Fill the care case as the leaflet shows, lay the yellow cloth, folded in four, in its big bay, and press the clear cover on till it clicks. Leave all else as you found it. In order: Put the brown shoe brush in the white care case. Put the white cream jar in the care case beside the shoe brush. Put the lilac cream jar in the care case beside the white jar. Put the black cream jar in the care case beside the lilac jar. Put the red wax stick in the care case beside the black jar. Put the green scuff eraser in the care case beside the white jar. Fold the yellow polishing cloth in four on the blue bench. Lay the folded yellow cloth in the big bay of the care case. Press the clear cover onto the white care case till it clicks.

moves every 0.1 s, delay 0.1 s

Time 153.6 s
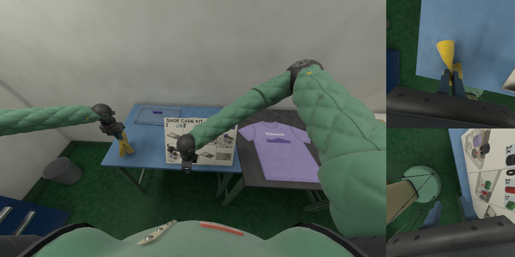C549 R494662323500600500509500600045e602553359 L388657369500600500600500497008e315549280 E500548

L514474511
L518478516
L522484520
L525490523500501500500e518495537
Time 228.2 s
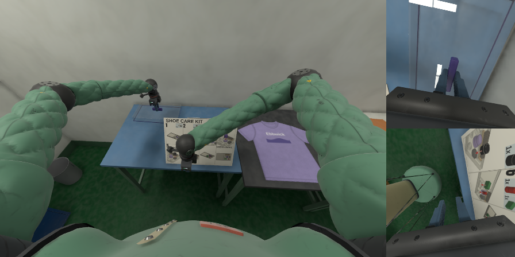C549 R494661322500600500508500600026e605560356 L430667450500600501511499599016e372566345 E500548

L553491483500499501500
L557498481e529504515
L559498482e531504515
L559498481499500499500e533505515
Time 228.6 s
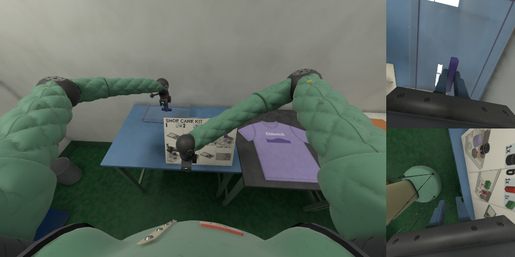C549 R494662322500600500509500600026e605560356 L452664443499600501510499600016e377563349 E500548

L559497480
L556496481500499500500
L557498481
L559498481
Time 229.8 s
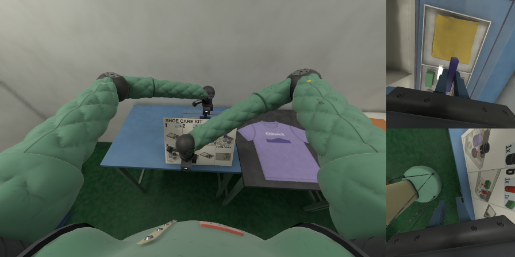C549 R493661322500600500509500600026e604560356 L525665420499600500508500600015e419566362 E500548

L512515495
L502510498
L499501499
hold
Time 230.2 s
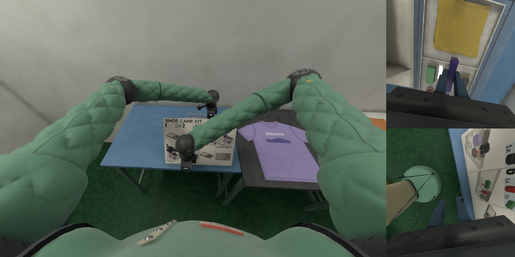C549 R493661322500600500509500600026e604560356 L531670418500600500507500600015e425569362 E500548

hold
hold
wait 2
L498498499
hold
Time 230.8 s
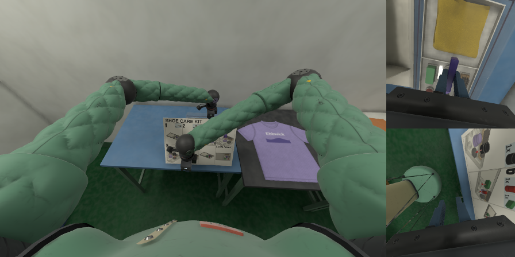C549 R493661322500600500509500600026e604560356 L531670418500600501507499600015e425569362 E500548

L498497499
hold
hold
L500502499
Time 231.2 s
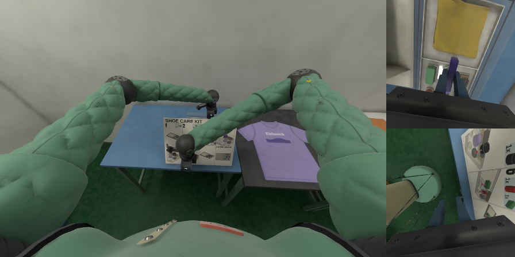C549 R493661322500600500509500600026e604560356 L530670418500600501507499600015e425569362 E500548

L500506499
L500507499
L499507499
L499507499
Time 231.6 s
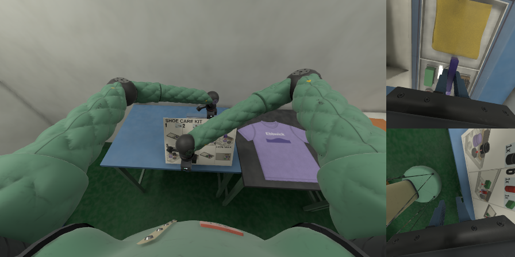C549 R493661322500600500509500600026e604560356 L531673418500600500507500600016e426571362 E500548

L499507499500500500500
hold
L499499499
hold
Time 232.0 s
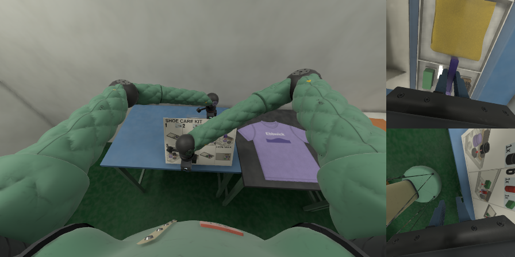C549 R493661322500600500509500600026e604560356 L531676418500600500506500600016e427573362 E500548

hold
L499502499
L499505499
L499509499
L499512499
L499512499
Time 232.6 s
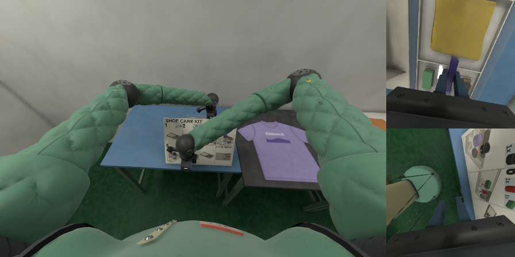C549 R493661323500600500509500600026e604560357 L531676419500600500506500600016e428574362 E500548

hold
hold
L499507499
L499501499
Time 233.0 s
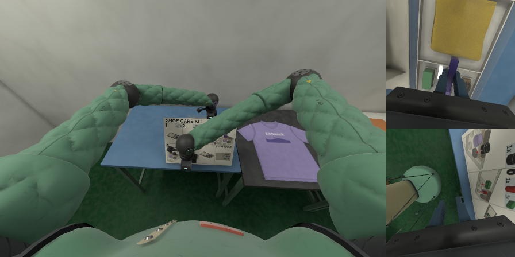C548 R493662323500600500509500600026e604561358 L531676420500600500506500600016e428574363 E500548

L499496499
L499492499
L499491499
hold
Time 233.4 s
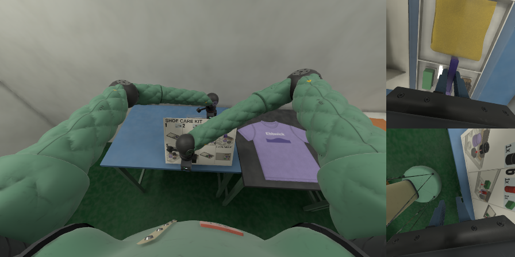C549 R493661322500600499509501600026e604560356 L530676418500600500507500600016e427573361 E500548

hold
hold
hold
hold
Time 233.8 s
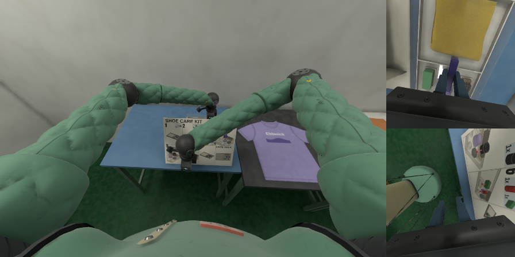C549 R493661322500600500508500600026e604560356 L530675418499600500507500600015e427572362 E500548

L500499499
L500501499
hold
hold
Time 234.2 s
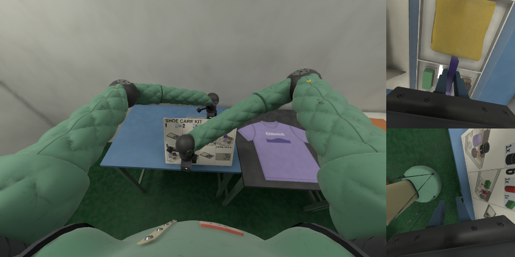C549 R493661322500600500509500600026e604560356 L531676418499600500507500600016e427573361 E500548

hold
L498497499500500500524
hold
hold
L499498498
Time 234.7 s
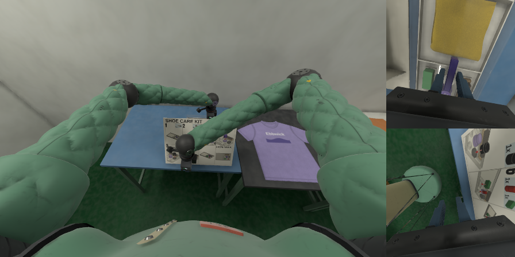C549 R493661322500600500509500600026e604560356 L530676418500600500506500600038e427573362 E500548

hold
hold
hold
hold
L499493499e505500500
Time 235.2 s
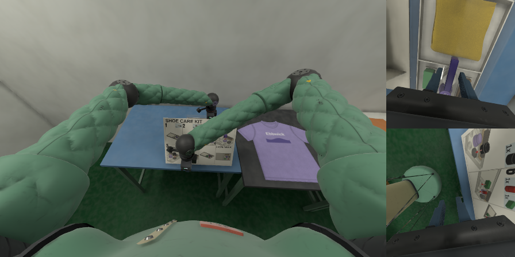C549 R493661322500600500509500600026e604560356 L531676418500600500506500600039e427573362 E500548

L499482499e505494502
L498472499
L496469498
L490466500
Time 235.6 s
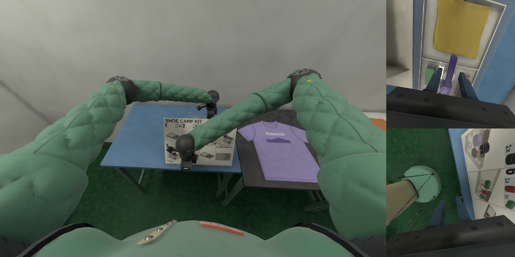C549 R493661322500600500509500600026e604560356 L530670418500600500507500600039e426569362 E500548

L482467500
L476469501
L471470501
L470471500
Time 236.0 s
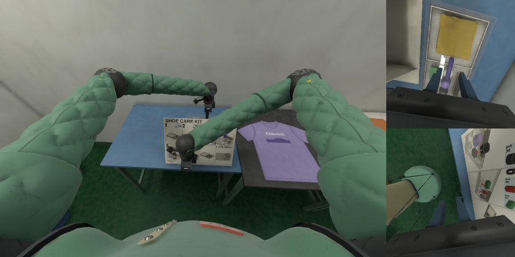C549 R493661322500600500509500600026e604560356 L524656419500600500506500600039e417560362 E500548

L470471501
L473474501
L478478500
L486486499
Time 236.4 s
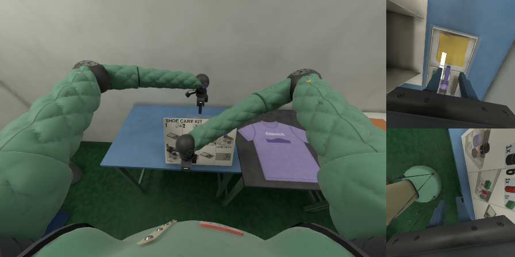C549 R493661322500600500509500600026e604560356 L512644420500600500506500600039e405553360 E500548

L494494500
hold
hold
hold
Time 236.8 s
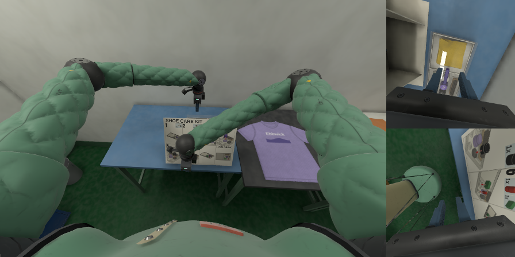C549 R493661322500600500509500600026e604560356 L508641420500600500506500600039e402552359 E500548

L500498498
hold
L500498498
hold
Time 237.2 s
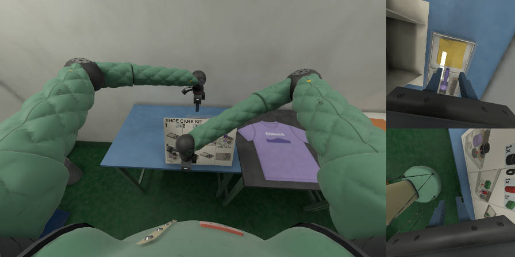C549 R493661322500600500509500600026e604560356 L508641420500600500506500600039e402552359 E500548

hold
hold
hold
hold
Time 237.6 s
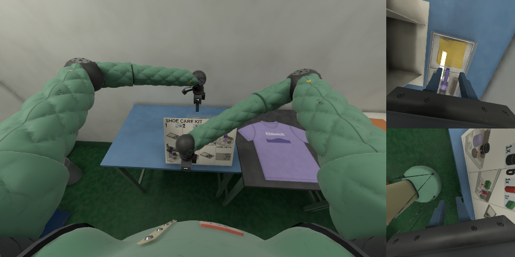C549 R493661322500600500509500600026e604560356 L508641420500600500506500600039e402552359 E500548

hold
hold
hold
hold
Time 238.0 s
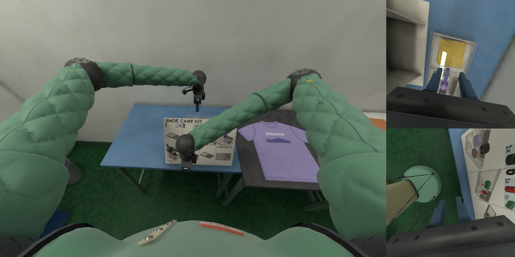C549 R493661322500600500509500600026e604560356 L508641420500600500506500600039e402552359 E500548

done
